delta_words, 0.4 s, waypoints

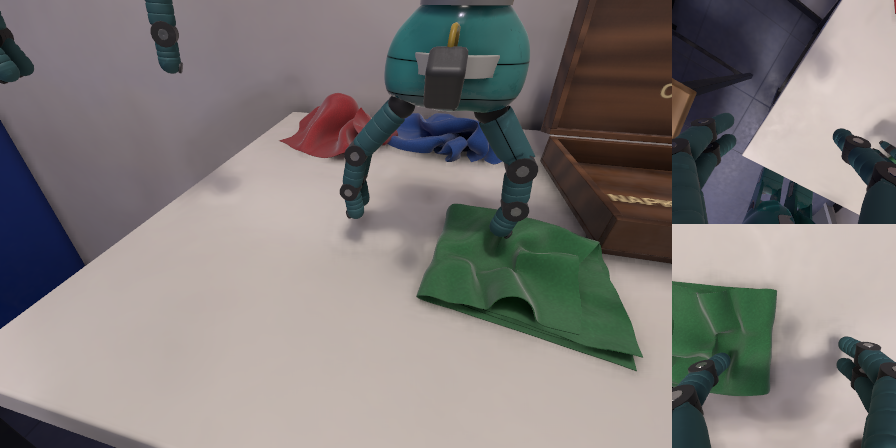R 79 147 240, 0 100 0, -95 0 30, 105, tips 0 -62 146, 12 60 147, -12 61 147. L -196 35 289, -1 100 0, 97 1 26, 96, tips 0 57 146, 12 -56 146, -12 -56 147. Base. Head 14 34. Camera 195, 0 57 82, 100 0 0

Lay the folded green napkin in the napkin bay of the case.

R right 4 up 4 away 4 ccw 4 close 25t500509500i500485500m500483500 L right 0 open 1t500499500i500500500m500500500 B500500500 E500499
